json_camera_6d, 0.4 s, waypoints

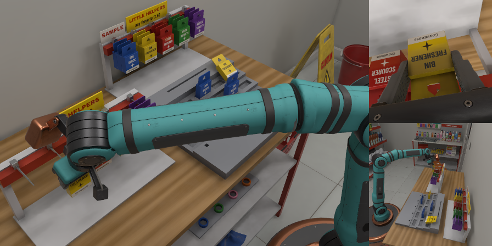R -249 122 852, -36 43 83, -69 48 -54, 57. Camera 854, 2 -74 -68
{"arm": {"position": [-0.249, 0.122, 0.852], "rotation": [0.627, 0.769, -0.125, -0.692, 0.476, -0.543], "gripper": 0.057}}

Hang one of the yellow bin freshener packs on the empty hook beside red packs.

{"arm": {"position": [-0.263, 0.116, 0.860], "rotation": [0.627, 0.769, -0.125, -0.691, 0.474, -0.545], "gripper": 0.055}}
